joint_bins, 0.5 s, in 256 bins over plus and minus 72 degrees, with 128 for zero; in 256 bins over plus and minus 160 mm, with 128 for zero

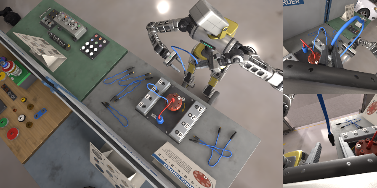R joints 30 61 -27 135 -63 51 -40, 315 -68 275, 3 95 -31, 100 -3 0, 51. L joints 133 60 -81 124 113 -54 -155, 352 69 504, 51 -72 -47, -82 -58 0, 10. Torso joints 469. Base. Camera 879 304 1539, -17 -34 -92, -64 75 -16

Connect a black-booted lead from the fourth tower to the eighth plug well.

133 122 120 129 117 125 136 117 128 128 128 128 128 128 128 0 128 128 128 128
